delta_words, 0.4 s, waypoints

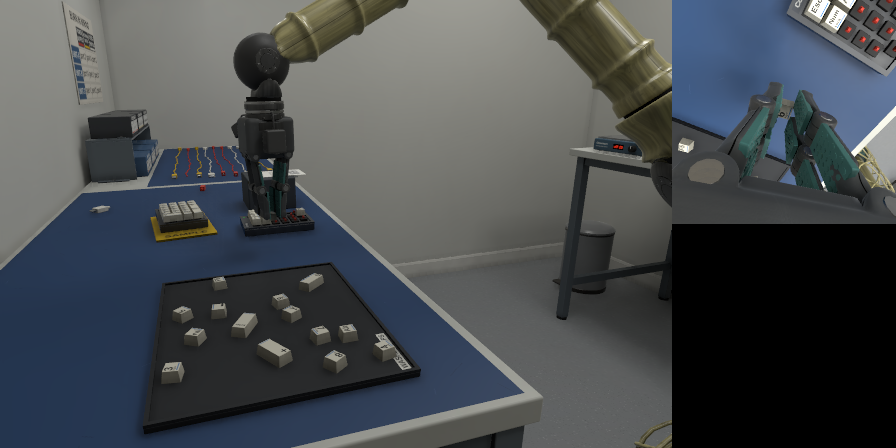R -116 190 757, 0 100 -1, 88 0 47, 15. Camera 1129, 0 28 96, 100 1 0

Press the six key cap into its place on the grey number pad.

R right 1 down 9 away 109 cw 9 close 15
